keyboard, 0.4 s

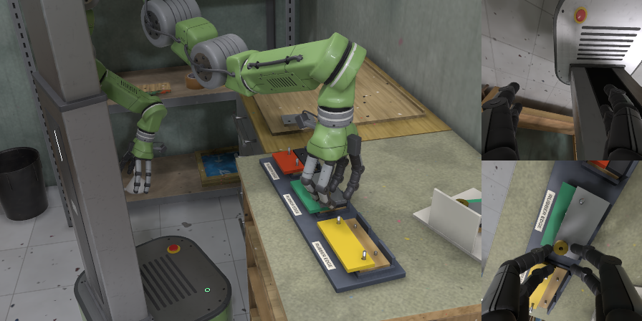R 141 538 789, 0 100 0, 77 0 64, 27, tips 18 -21 146, 18 21 147, -18 21 146, -18 -21 146. L -410 913 1470, -36 91 -22, 53 0 -85, 126, tips 18 74 147, 18 -74 147, -18 -74 147, -18 74 147. Base. Camera 1465, -3 50 86, 100 5 0

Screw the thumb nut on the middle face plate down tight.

R> d5 w13 q47
